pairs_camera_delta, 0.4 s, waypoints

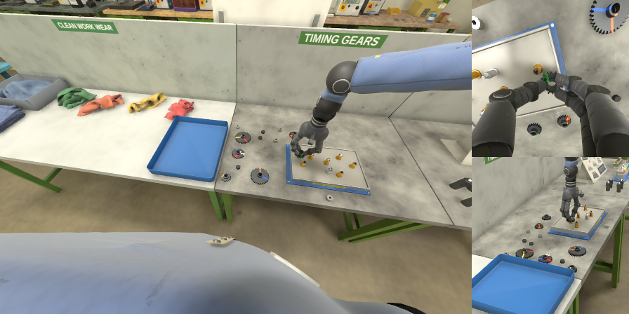R 320 -29 757, 0 58 81, -88 -39 28, 15, tips 0 -19 176, 15 19 177, -15 19 177. Base. Camera 707, 0 -58 -81

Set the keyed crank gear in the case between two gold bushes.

position x=+82 y=+12 z=-53 rotation rx=-0.2 ry=-20.6 rz=-29.1 grip=-15 thumb thumb_x=+0 thumb_y=+28 thumb_z=-14 index index_x=+0 index_y=-23 index_z=-9 middle middle_x=+0 middle_y=-21 middle_z=-9 | base forward=+0 left=+0 turn_left=+0.0
